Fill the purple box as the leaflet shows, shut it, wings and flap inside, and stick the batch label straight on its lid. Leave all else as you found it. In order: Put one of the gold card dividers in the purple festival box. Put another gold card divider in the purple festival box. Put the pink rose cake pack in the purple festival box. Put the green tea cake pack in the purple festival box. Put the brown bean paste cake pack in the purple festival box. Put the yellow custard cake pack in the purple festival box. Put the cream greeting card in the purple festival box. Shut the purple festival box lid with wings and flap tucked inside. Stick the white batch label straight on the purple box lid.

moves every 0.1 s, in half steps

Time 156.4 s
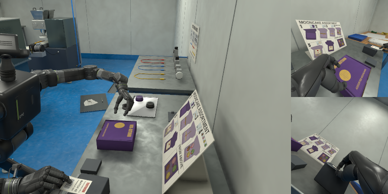C525 R439645379584553513553415508000t515541625i516556626m506544574r490540566l478539560e324681389 L474637491469574440419513557033t515486624i515420626m506457574r490460566l478461559e413612587

Rt500503498i500496498m500500497r500500497l501500497
R500498500t501505498i501494498
R497494501m500500497r500500497
R496486499t500504499m500500497r500500497l500500498
R494478501m500500497
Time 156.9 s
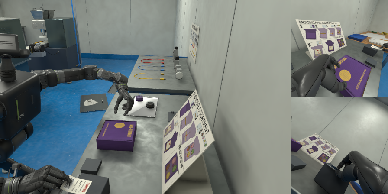C525 R440644379584553513553415508000t515542624i516555625m506544570r490540562l479539556e325681388 L474637491469574440419512557033t515486624i515420626m506457574r490460566l478461559e413612587

R491470503m500500497r500501498l500501498
R486462503t500504499
R486454503l500501499e514496487
R489444502e520494482
R491448503e520490478
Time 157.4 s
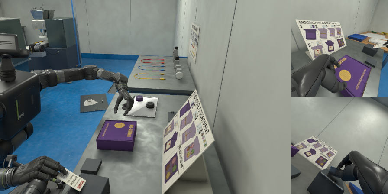C525 R437634379584553513553415508000t515542624i517554625m506544567r490541560l478540555e327679385 L474637491469574440419513557033t515486624i515420626m506457574r490460566l478461559e413612587

R493456503e515490479
R494472501e510494485
R497484501e505498493
Re501500498
hold
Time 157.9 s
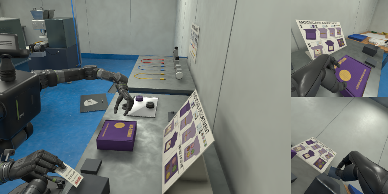C525 R437629379584553513553415508000t515542624i517554625m506544567r490541560l478540555e330678382 L474637491469574440419513557033t515486624i515420626m506457574r490460566l478461559e413612587

hold
R505492513504498505500 L501496496504506498500t500497500i500503500
R514486529505492513500 L505494489510514492500t500492500i500509500
R526474550509486526500 L513490477517526485500t500488500i500512500
R535470565513484533500 L518490471524536480500t500489500i500513500e543474437
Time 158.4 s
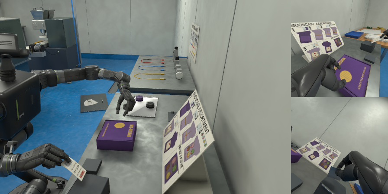C525 R440626387576562521562422508000t515542624i517554625m506544567r490541560l478540555e335674376 L476636489468581450427512568019t515477625i515430626m507457574r490460566l478461559e416611582

R539466578516488540500 L518488464529542476500t500489500i500512500
R539468588518494544500 L519488462531544476500t500491500i500506500
R536470595518502544500e620426456 L519488462531542476500t500496500i500504500
R534474602516510540500e631434486 L517488465528538478500t500500499i500502500
R534480609512518532500e642444516 L511490474521528483500t500496498i501506498m500500499r500500499l501500499
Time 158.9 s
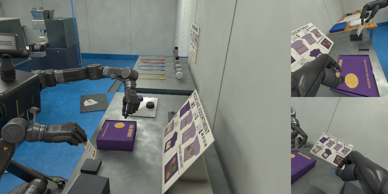C525 R449621410550581531586449498000t515542624i517554625m506544567r490541560l478540555e364657363 L481635480473595484458503591006t515469624i515440626m507457574r490460566l478461559e427603561

R535486614506524526500e646454545 L507494483515520489500t500498500i500501500m499500500r500500501l501500500
R535492619500528517500 L505498493509510494500i500499500r500500501
R530496615495530507500 Lr500500501
R524506606493528493500 L498498503
R521510600490526483500
